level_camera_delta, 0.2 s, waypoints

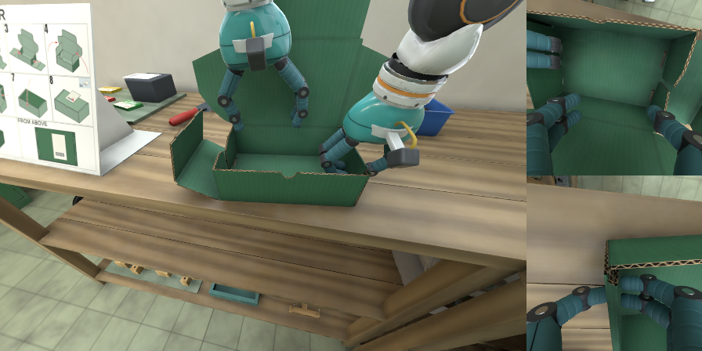R 152 207 248, -2 98 21, -100 -4 6, 9, tips 0 -13 128, 12 13 130, -12 13 131. L 6 128 301, 15 98 14, -99 15 1, 84, tips 0 51 146, 12 -50 147, -12 -50 147. Base. Head 4 40. Camera 240, 0 65 76, 100 0 0

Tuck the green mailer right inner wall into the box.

R500500500500500500491t500513491i500488493m500487492 L527506501496499486501t500500500i500500500m500501500 B500500500 E500499
